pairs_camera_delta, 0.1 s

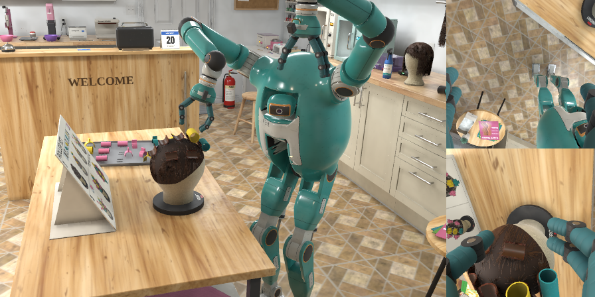R -109 -87 1638, -35 91 23, 92 30 24, 57, tips 0 -38 145, 12 37 147, -12 37 146. L 224 -227 1313, -2 94 34, -73 -24 64, 126, tips 0 75 145, 12 -74 147, -12 -74 147. Base. Camera 722, 2 -94 -34

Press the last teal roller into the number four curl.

R: position x=-15 y=+6 z=+53 rotation rx=+0.0 ry=+5.0 rz=-2.0 thumb thumb_x=+0 thumb_y=+0 thumb_z=+0 index index_x=+0 index_y=+0 index_z=+0 middle middle_x=+0 middle_y=+0 middle_z=+0 | L: position x=+0 y=+0 z=+0 | base forward=+0 left=+0 turn_left=+0.0
